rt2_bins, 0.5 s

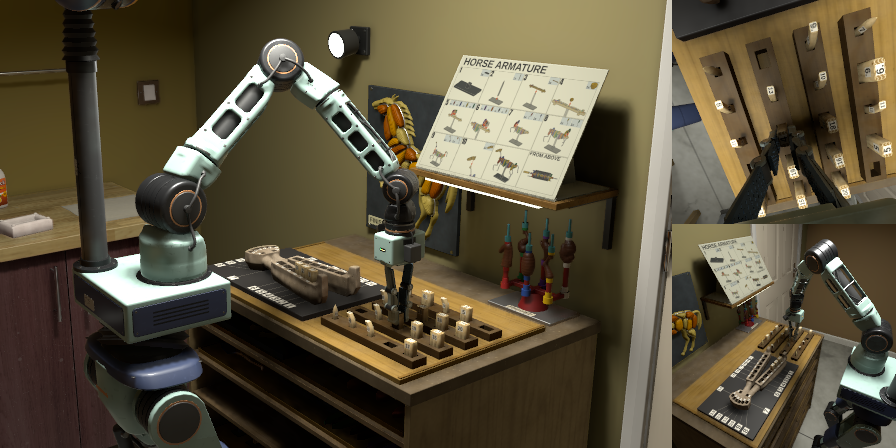R 462 -190 64, 1 0 -100, 100 3 1, 16. Base. Camera -711 -1538 767, 57 77 -27, 80 -60 1

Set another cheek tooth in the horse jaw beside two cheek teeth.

0 125 151 198 128 129 125 255 128 128 128
